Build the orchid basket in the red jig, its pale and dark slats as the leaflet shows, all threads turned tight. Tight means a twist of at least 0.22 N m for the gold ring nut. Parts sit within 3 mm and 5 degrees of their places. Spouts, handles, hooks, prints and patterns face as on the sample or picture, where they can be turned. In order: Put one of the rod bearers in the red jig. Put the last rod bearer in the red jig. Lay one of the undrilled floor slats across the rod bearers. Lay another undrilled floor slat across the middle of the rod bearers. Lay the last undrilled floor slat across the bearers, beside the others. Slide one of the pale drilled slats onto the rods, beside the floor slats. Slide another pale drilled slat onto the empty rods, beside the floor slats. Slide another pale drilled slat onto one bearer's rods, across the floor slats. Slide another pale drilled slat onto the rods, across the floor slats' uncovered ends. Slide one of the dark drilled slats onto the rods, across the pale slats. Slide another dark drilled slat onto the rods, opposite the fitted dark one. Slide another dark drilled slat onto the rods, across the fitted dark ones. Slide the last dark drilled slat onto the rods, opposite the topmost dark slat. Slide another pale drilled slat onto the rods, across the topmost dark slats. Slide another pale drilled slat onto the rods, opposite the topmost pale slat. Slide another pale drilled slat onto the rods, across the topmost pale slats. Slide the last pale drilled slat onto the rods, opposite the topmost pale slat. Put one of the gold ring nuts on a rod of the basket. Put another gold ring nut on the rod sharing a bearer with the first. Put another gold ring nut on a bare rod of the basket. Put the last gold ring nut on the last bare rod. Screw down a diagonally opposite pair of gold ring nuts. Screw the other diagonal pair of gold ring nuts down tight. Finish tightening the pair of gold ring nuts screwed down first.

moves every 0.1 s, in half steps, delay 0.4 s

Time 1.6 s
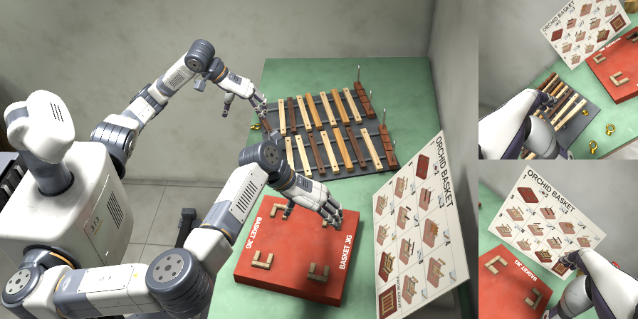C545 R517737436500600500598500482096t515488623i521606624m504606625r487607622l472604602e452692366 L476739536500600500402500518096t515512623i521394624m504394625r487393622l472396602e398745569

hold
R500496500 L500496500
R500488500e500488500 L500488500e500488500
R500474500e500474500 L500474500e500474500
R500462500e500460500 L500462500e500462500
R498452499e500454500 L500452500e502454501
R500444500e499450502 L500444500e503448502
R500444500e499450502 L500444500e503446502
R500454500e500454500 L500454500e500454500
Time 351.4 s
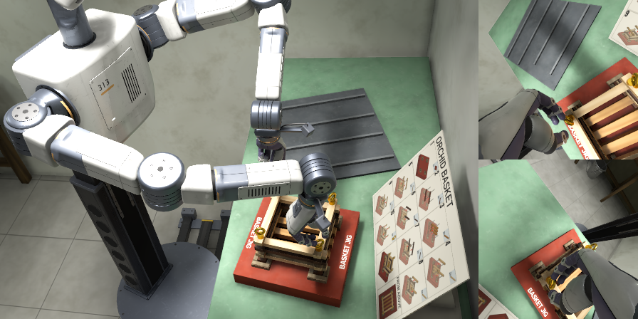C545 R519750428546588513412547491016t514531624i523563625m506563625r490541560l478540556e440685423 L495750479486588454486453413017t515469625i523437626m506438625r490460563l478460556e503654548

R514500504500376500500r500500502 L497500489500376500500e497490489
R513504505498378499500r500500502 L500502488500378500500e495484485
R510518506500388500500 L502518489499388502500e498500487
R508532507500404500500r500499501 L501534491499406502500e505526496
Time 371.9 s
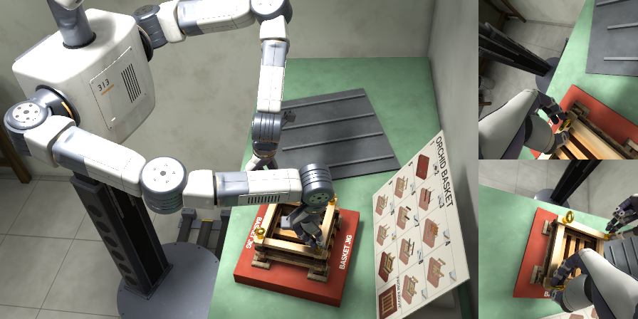C545 R518758428538589473437546563007t513534624i521550621m506562625r490543556l478541551e440689424 L494758477533588466570453446018t515470625i524437625m506437625r490460566l478461559e503659544

R501500503501514498500m499490497
R501500503499516497500t511521492
R501502503501526498500i501501500
R502502504500532500500
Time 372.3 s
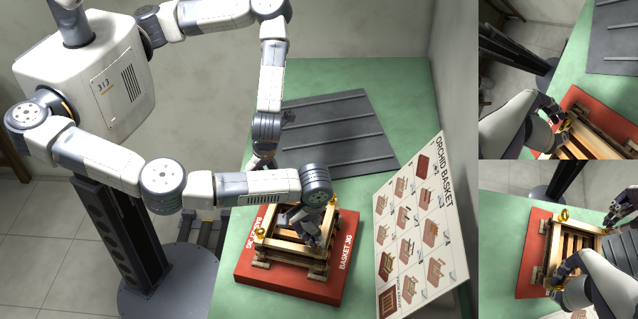C545 R518758429536588470443546568008t513533624i522551622m506562625r490543556l478541551e439690424 L494758477533588466570453446018t515470625i524437625m506437625r490460566l478461559e503659544

R500500500500496500500
hold
Rt509519493
hold
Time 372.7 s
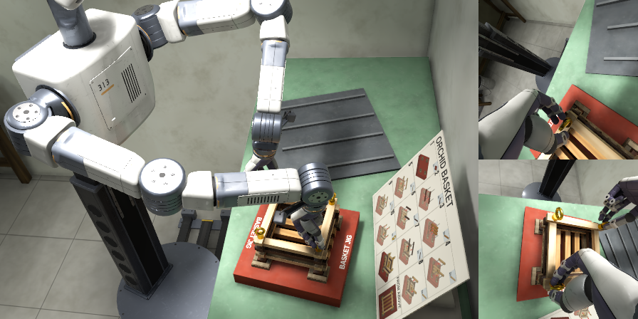C545 R518758429532588466451546574009t513533624i522551622m506563626r490543556l478541551e439690423 L494758477533588466570453446018t515470625i524437625m506437625r490460566l478461559e503659544

hold
R500500500500500500500t508521492i499498499
hold
hold
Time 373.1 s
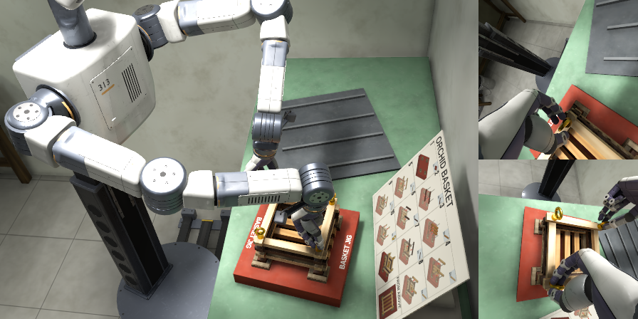C545 R518758429533589467449546573007t516534624i523552622m506561625r490543556l478541551e439690424 L494758478533588466570453446018t515470625i524437625m506437625r490460566l478461559e503659544

Ri500499500
Rt506518494m500492497 Lt500495500i500503500m500503500
Rt503507498m500496499 L500500500500512500500t500494500i500504500m500505500
R497500501t500499500i500501500m500501500 L501498503500526500500i500504500
